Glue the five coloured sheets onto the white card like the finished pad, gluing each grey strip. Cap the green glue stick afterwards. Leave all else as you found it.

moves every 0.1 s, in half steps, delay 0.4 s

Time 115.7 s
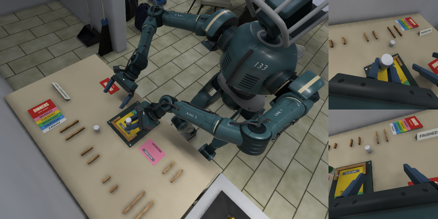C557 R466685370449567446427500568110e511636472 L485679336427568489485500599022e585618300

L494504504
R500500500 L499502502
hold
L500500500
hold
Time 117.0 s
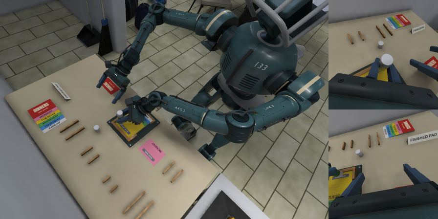C557 R458685375449567446427500569110e512634474 L476683344427568493491501600022e578622311

L500520500
L500514500
L503510497
L508510492
L512510488
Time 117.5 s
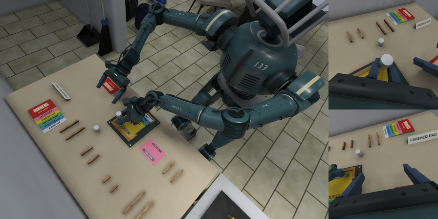C557 R458685375449567446427500569110e512634474 L475687344430571490491505599022e576624315

L516510483e506492485
L518510479
L520510480
L520510480
L520510480
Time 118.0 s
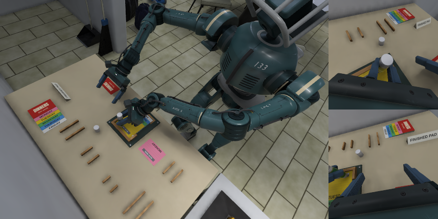C557 R458685375449567446427500569110e512634474 L476688344429570491492505600022e577625314

L519510478
L520510480
L520510480
L517510481
L517508481
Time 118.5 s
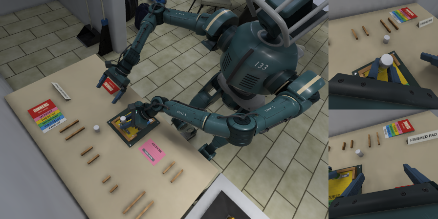C557 R458685375449567446427500569110e512634474 L481688339429570491492505600022e580623308

L514504484
L508494491
L504482495
L507468494
L513464486
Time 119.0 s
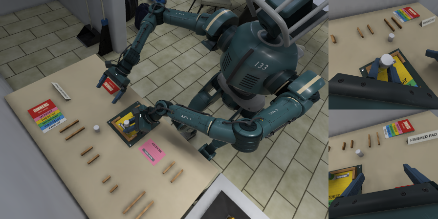C557 R458685375449567446427500569110e512634474 L485688335429570491492505600022e583622303

L525466472
L538474462
L544476454
L543480456e544470460
L535484465e535480470
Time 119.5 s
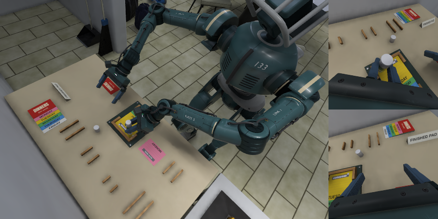C557 R458685375449567446427500569110e512634474 L487683333430571490491505599022e585618300

L523490477e524490480
L511496490
hold
hold
L500500500
